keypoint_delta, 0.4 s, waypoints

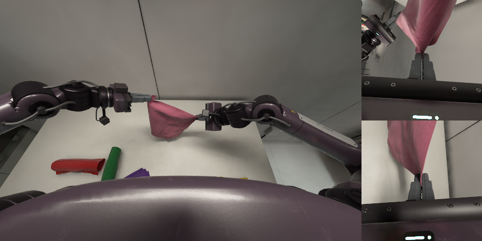R 85 495 323, -51 73 45, 1 -52 86, 2. L -127 360 324, 80 46 39, -52 19 83, 2. Base. Head 0 58. Camera 1641, 0 85 53, 100 0 0

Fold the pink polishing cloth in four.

R494484490525505521524496526 L511506484463513534478507536 B500500500 E500500
